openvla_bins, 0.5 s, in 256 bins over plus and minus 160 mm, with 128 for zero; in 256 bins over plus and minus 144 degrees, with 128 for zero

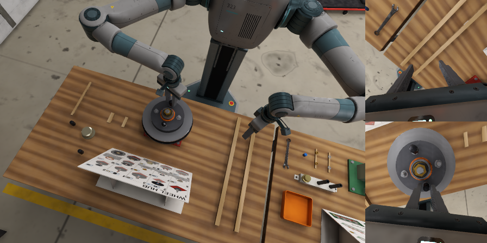R -55 -96 998, -7 39 92, -75 -63 21, 28. L 317 44 946, -6 39 92, -80 53 -28, 80. Base. Camera 1044, 6 -39 -92

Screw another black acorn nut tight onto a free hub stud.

128 128 128 127 132 138 0 128 128 128 128 128 128 159 128 128 128
